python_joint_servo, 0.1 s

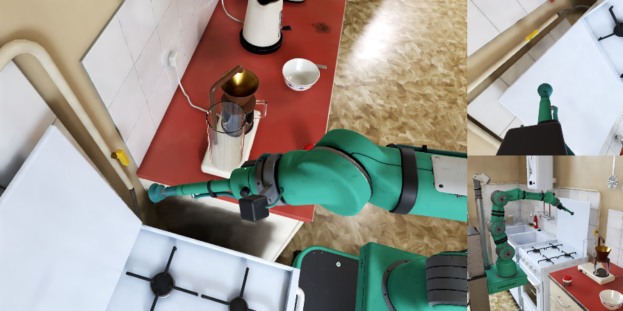R joints -2 -14 15 99 4 27 105, 692 47 405, 84 10 -53, -50 50 -70, 40. Torso joints 507. Camera 523 209 900, 11 -48 -87, -96 -26 3
arm.servo_j([-0.039, -0.251, 0.254, 1.728, 0.062, 0.471, 1.834])
arm.gripper.move(0.040)
torso.move(0.507)

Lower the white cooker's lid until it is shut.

arm.servo_j([-0.044, -0.227, 0.305, 1.721, 0.147, 0.273, 1.725])
